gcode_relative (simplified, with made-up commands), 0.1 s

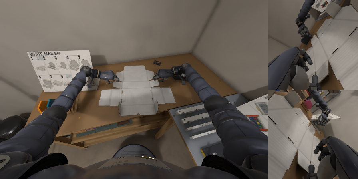R 641 -179 48, 23 39 -89, -15 92 36, 19, tips 17 23 106, 17 71 108, 6 43 74, -10 40 66, -22 39 59. L 621 159 49, 28 -36 -89, 5 93 -36, 18, tips 17 -24 106, 17 -70 108, 7 -43 74, -10 -40 66, -22 -39 59. Base. Head 1 52. Camera 125 1 586, 62 1 -79, 1 -100 0

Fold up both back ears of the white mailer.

T1 G91 G1 X0.1 Y-2.0 Z-13.0 A-0.3 B0.0 C-0.2 S18.9
T2 G91 G1 X-0.3 Y1.7 Z-13.0 A0.3 B0.1 C0.0 S18.1
